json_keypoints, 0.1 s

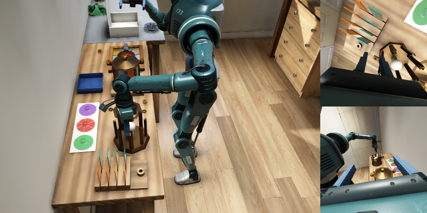R 347 -159 388, 3 100 -7, 100 -3 8, 110. L 377 527 171, 1 24 -97, 26 -94 -23, 34. Base. Camera 286 1304 1033, -4 -73 -69, -100 6 0
{"right": {"points": [343.1, -279.0, 395.9, 282.0, -157.7, 382.6, 411.5, -161.0, 392.5]}, "left": {"points": [376.0, 498.6, 287.5, 384.1, 501.8, 164.8, 370.3, 552.1, 176.9]}, "base": [0.0, 0.0, 0.000]}

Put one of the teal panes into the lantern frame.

{"right": {"points": [343.3, -279.2, 395.9, 282.1, -157.9, 382.6, 411.7, -161.2, 392.5]}, "left": {"points": [378.3, 513.5, 286.5, 395.9, 529.2, 166.2, 362.9, 566.0, 176.7]}, "base": [-0.2, 0.1, 0.000]}
